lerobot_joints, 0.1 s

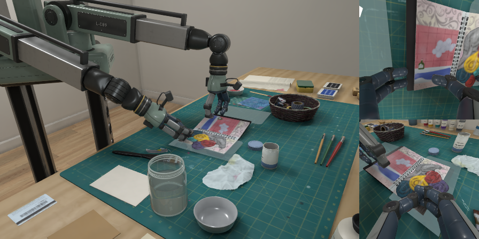R joints -55 73 252 46 -33 30, 441 547 28, 8 79 -61, 100 -10 0, 0, tips 0 3 141, 12 -1 144, -12 -3 142. L joints 63 80 163 7 -82 74, 333 662 28, 9 -8 -99, 74 -66 12, 42, tips 0 31 129, 12 -28 131, -12 -28 131. Torso joints 613. Camera 1182 441 405, -91 10 -40, 13 99 -5
{"right_j1.pos": -54.5, "right_j2.pos": 73.0, "right_j3.pos": 252.1, "right_j4.pos": 45.8, "right_j5.pos": -33.4, "right_j6.pos": 29.8, "right_grip.pos": 0, "right_thumb_x.pos": 0.0, "right_thumb_y.pos": 2.7, "right_thumb_z.pos": 141.1, "right_index_x.pos": 11.5, "right_index_y.pos": -1.4, "right_index_z.pos": 143.6, "right_middle_x.pos": -11.5, "right_middle_y.pos": -3.3, "right_middle_z.pos": 141.5, "left_j1.pos": 63.0, "left_j2.pos": 79.9, "left_j3.pos": 162.6, "left_j4.pos": 6.9, "left_j5.pos": -81.6, "left_j6.pos": 73.8, "left_grip.pos": 34, "left_thumb_x.pos": 0.0, "left_thumb_y.pos": 31.4, "left_thumb_z.pos": 129.2, "left_index_x.pos": 11.5, "left_index_y.pos": -28.2, "left_index_z.pos": 131.0, "left_middle_x.pos": -11.5, "left_middle_y.pos": -28.2, "left_middle_z.pos": 130.8, "t1.pos": 613.2}

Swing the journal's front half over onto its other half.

{"right_j1.pos": -54.7, "right_j2.pos": 72.7, "right_j3.pos": 254.1, "right_j4.pos": 46.0, "right_j5.pos": -33.3, "right_j6.pos": 29.6, "right_grip.pos": 0, "right_thumb_x.pos": 0.0, "right_thumb_y.pos": 24.0, "right_thumb_z.pos": 125.5, "right_index_x.pos": 11.5, "right_index_y.pos": -19.3, "right_index_z.pos": 132.6, "right_middle_x.pos": -11.5, "right_middle_y.pos": -19.5, "right_middle_z.pos": 132.1, "left_j1.pos": 62.4, "left_j2.pos": 80.6, "left_j3.pos": 160.6, "left_j4.pos": 6.6, "left_j5.pos": -82.3, "left_j6.pos": 74.5, "left_grip.pos": 22, "left_thumb_x.pos": 0.0, "left_thumb_y.pos": 31.3, "left_thumb_z.pos": 129.3, "left_index_x.pos": 11.5, "left_index_y.pos": -23.8, "left_index_z.pos": 128.5, "left_middle_x.pos": -11.5, "left_middle_y.pos": -23.6, "left_middle_z.pos": 129.6, "t1.pos": 612.8}
